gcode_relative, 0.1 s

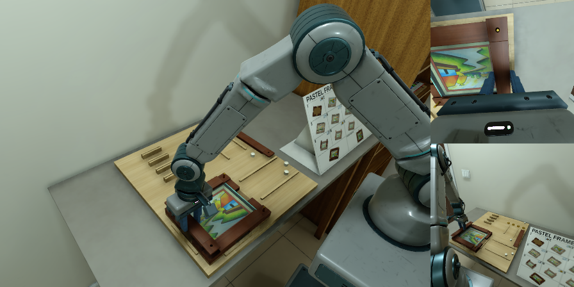R 472 299 81, 0 1 -100, 13 99 1, 33. Base. Camera 140 612 731, 49 -60 -63, -75 -66 4

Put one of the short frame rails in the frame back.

G91 G1 X-0.1 Y-0.1 Z-1.9 A0.0 B0.0 C0.0 S0.2
